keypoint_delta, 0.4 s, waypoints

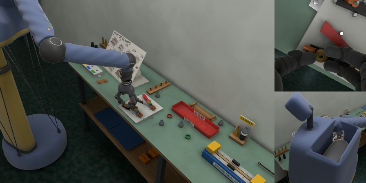R -44 1128 1260, 0 100 0, 92 0 -39, 13, tips 0 -19 158, 15 16 160, -15 17 160. Base. Camera 1163, 2 63 78, 100 -2 0

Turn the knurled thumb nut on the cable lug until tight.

R499501500497501505502501494t500497500i500503500m500503500 B500500500
